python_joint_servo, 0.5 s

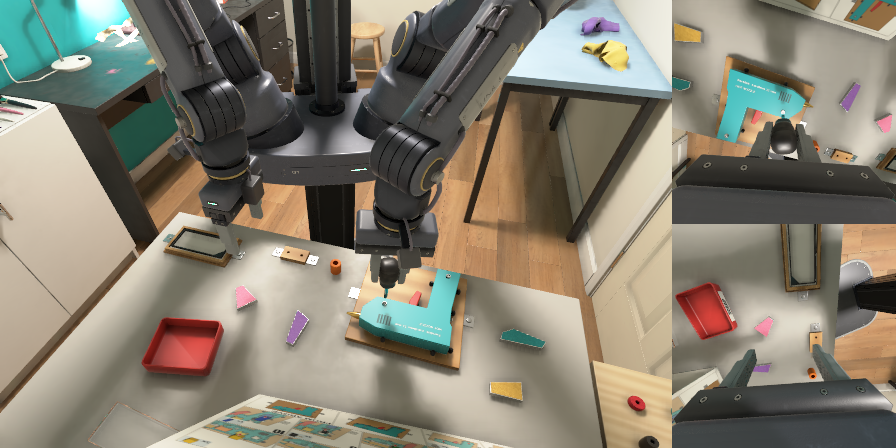R joints -10 28 0 122 -33 38 -32, 371 -159 149, 0 0 -100, -94 35 0, 80. L joints 0 49 23 97 -45 54 -137, 471 77 128, -2 -2 -100, -12 -99 3, 31. Torso joints 557. Base. Camera 850 -16 616, -72 2 -70, 6 100 -2
right.servo_j([-0.181, 0.487, -0.008, 2.135, -0.569, 0.662, -0.558])
right.gripper.move(0.080)
left.servo_j([0.006, 0.856, 0.405, 1.693, -0.789, 0.934, -2.395])
left.gripper.move(0.031)
torso.move(0.557)
base.move(0.000, 0.000, 0.000)

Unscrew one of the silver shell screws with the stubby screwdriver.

right.servo_j([-0.181, 0.486, -0.009, 2.136, -0.571, 0.660, -0.557])
left.servo_j([0.000, 0.891, 0.375, 1.699, -0.813, 0.887, -2.344])
left.gripper.move(0.000)
